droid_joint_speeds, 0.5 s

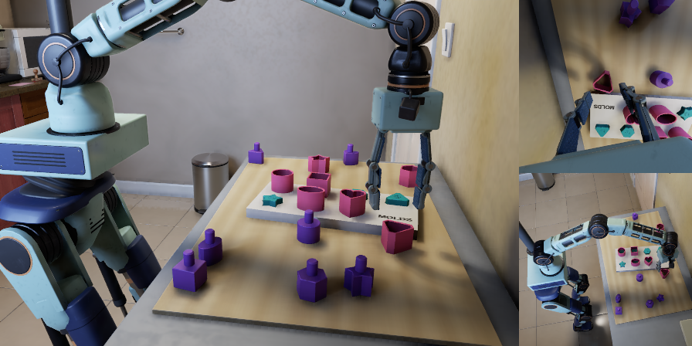R joints 1 59 -19 54 17 69 60, 681 -111 961, 0 0 -100, -98 -21 0, 63. Torso joints 399. Base. Camera 592 -857 1251, -19 93 -33, 98 20 -1

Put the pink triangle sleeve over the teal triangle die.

[0.03, 0.09, 0.01, -0.07, 0.02, -0.01, 0.03, 0.54, 0.000, 0.000, 0.000, 0.000]
